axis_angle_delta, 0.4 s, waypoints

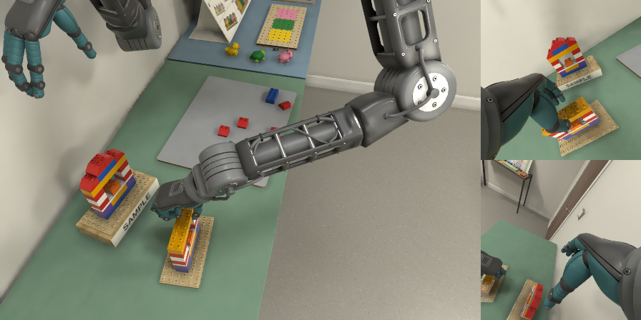R 380 -85 475, 0 0 -100, 100 0 0, 96, tips 15 -12 123, 21 106 124, 4 106 125, -13 107 122. L 374 90 153, 0 0 -100, -35 94 0, 41, tips 15 -18 124, 23 -74 126, 5 -75 125, -11 -42 59. Base. Camera 653 391 800, -56 -31 -77, -47 88 0

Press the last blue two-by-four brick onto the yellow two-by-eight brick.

right position: -0.1 0.0 0.0
left position: -15.7 -1.4 0.3; rotation: 0.03 -0.10 -0.99 2.8; gripper: 3.9; thumb: 0.0 0.0 0.0; index: 0.0 -0.1 0.0; middle: 0.0 0.0 0.0; ring: 0.1 0.1 0.6
base: 0.0 0.0 0.0
